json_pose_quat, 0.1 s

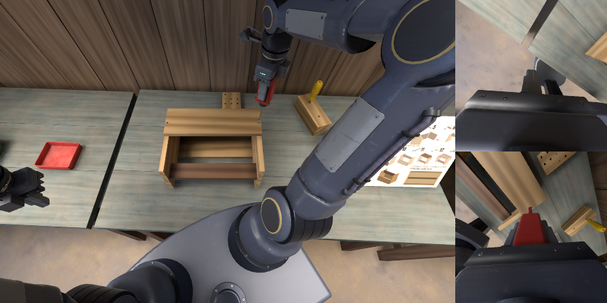R 401 -350 351, 1 1 -100, 54 -84 0, 42. L 387 322 282, 0 0 -100, 0 -100 0, 0. Base. Head -27 61. Camera 29 -29 827, 44 -22 -87, -46 -89 0
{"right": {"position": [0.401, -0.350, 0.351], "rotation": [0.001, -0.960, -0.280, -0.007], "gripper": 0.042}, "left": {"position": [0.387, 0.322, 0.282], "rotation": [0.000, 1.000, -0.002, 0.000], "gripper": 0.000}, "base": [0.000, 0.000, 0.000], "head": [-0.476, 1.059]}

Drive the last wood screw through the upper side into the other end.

{"right": {"position": [0.401, -0.350, 0.342], "rotation": [0.003, -0.961, -0.276, -0.007], "gripper": 0.032}, "left": {"position": [0.387, 0.321, 0.282]}, "head": [-0.474, 1.058]}
